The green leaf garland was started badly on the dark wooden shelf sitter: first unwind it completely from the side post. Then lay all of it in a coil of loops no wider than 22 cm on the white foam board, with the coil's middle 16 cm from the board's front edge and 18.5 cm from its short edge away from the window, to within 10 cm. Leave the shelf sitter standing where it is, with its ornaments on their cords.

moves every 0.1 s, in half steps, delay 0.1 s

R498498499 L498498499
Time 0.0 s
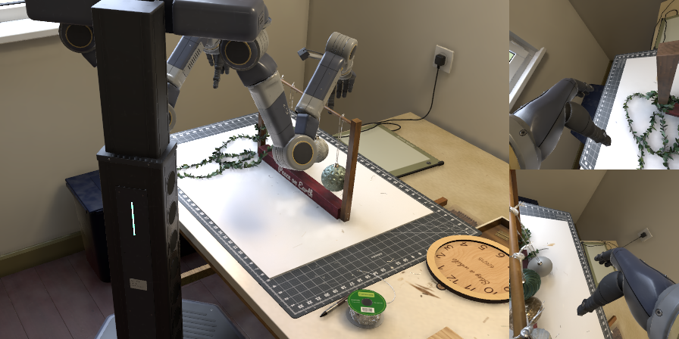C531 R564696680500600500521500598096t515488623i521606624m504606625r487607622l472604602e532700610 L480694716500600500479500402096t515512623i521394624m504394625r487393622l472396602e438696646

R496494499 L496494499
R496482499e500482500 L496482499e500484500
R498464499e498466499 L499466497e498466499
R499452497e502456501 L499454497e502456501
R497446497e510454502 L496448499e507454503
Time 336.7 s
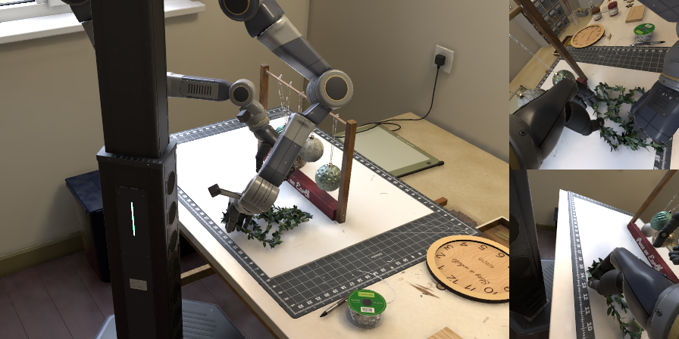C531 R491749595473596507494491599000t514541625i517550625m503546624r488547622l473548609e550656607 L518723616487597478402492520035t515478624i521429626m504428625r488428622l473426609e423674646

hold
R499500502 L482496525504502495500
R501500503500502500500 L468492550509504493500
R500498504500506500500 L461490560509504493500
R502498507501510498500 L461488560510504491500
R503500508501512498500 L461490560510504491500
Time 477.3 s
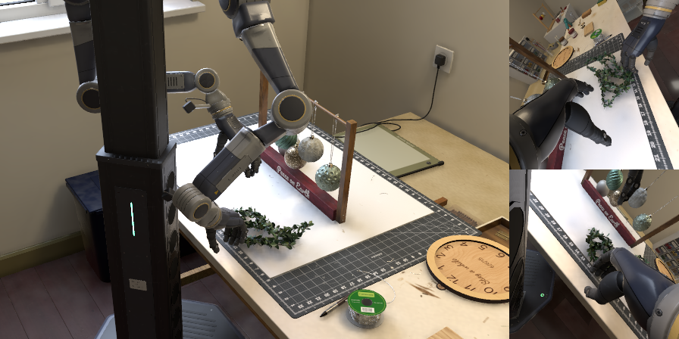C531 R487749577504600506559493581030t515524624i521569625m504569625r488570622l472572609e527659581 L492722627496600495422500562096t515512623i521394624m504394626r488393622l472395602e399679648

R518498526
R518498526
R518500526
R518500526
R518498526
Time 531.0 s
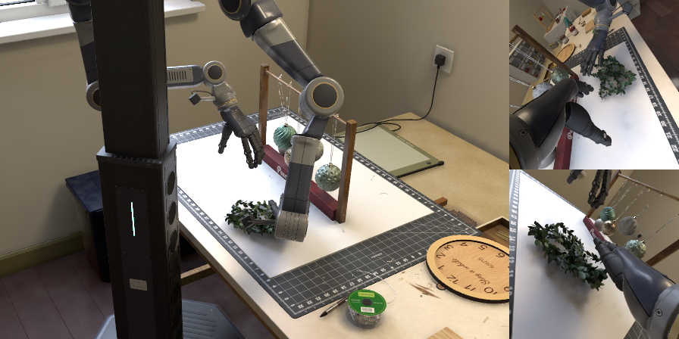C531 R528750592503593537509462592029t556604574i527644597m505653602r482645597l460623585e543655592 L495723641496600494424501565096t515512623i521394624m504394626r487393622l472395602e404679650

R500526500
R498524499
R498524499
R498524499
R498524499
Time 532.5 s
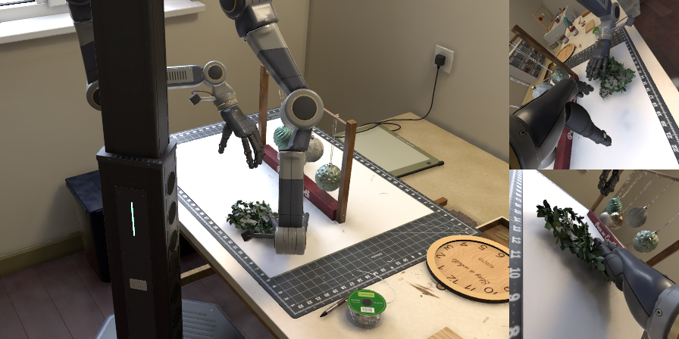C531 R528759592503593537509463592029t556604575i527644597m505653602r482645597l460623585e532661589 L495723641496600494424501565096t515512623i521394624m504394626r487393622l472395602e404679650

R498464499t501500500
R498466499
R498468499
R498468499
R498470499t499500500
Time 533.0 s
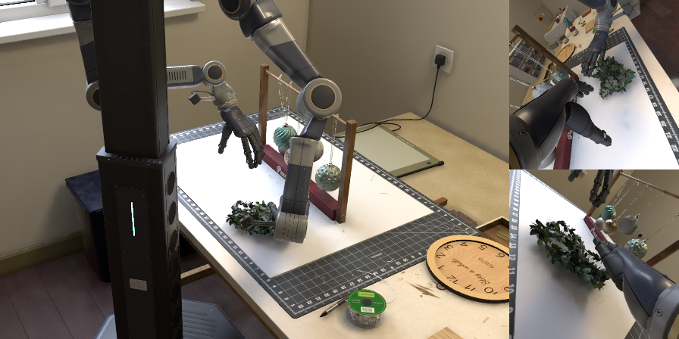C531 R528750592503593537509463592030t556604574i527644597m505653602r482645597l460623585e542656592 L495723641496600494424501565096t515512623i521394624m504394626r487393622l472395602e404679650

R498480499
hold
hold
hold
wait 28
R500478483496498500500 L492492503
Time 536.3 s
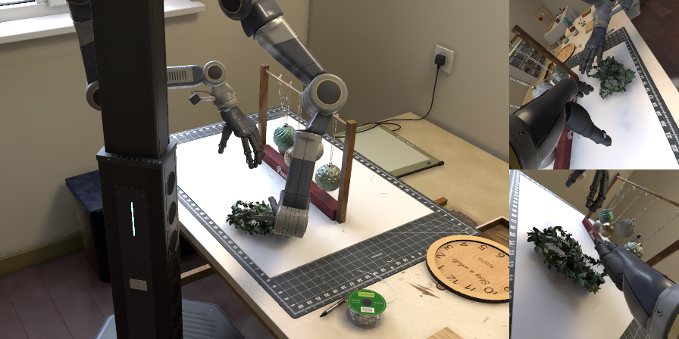C531 R528747592503593537509463592030t555604574i527644597m505653602r482645597l460623585e545653593 L495723641496600494424501565096t515512623i521394624m504394626r487393622l472395602e404679650

R502458462491494501500e526478506 L489486506500498500500
R506450453487494499500 L486484507
R507450449487494499500 L487484506500498500500
R512448442487494501500 L489482506
R517446436487494501500 L488482508500498500500
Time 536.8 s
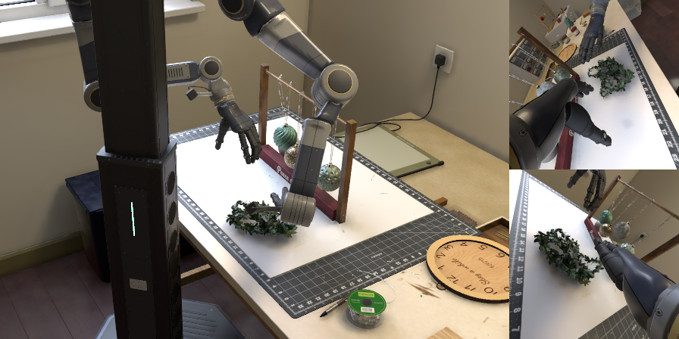C531 R529737582502596529505471595030t555604574i527644597m505653602r482645597l460623585e551647593 L492719642496600494423501564096t515512623i521394624m504394626r487393622l472395602e402679650

R519446435487494501500e516468491 L488484508
R519448436487494501500 L487484506500498500500
R516454444487496499500 L486484507
R512460453489496500500 L488484508500498500500
R507476472
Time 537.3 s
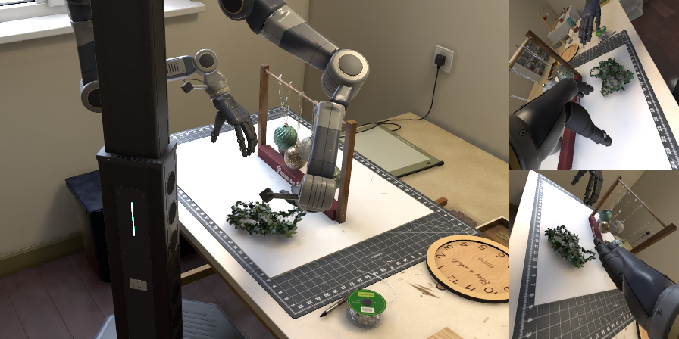C531 R534723564500599517500483599030t555604574i527644597m505653602r482645597l460623585e555638589 L489715644496600494422501563096t515512623i521394624m504394626r487393622l472395602e400679649

hold
hold
R499500502498500499500
R497500501
R497500501 L497498501
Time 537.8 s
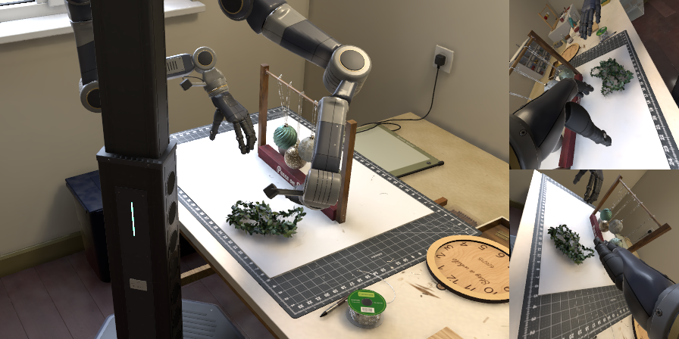C531 R535720560499599514499486599030t555604574i527644597m505653602r482645597l460623585e556636588 L489714645496600494422501562096t515512623i521394624m504394626r487393622l472395602e400679649

hold
hold
hold
hold
hold
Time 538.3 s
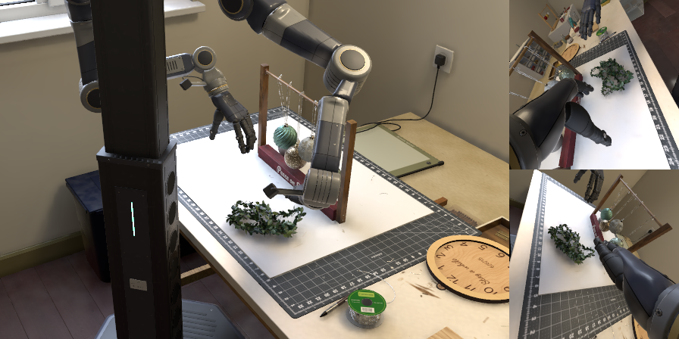C531 R535720560500599514499486599030t555604574i527644597m505653602r482645597l460623585e556636588 L489714645496600494422501562096t515512623i521394624m504394626r487393622l472395602e400679649

hold
hold
hold
hold
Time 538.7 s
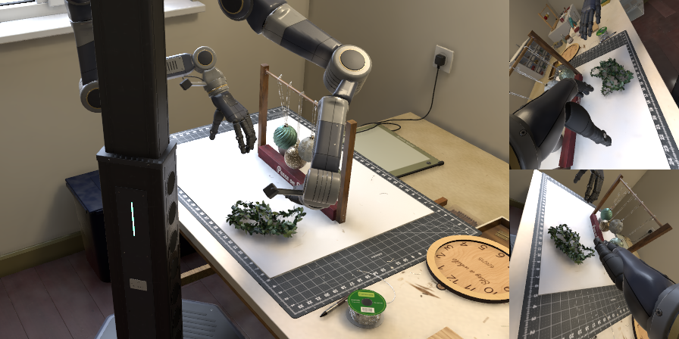C531 R535720560500599514499486599030t555604574i527644597m505653602r482645597l460623585e556636588 L489714645496600494422501562096t515512623i521394624m504394626r487393622l472395602e400679649

hold
hold
hold
hold
hold
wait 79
done
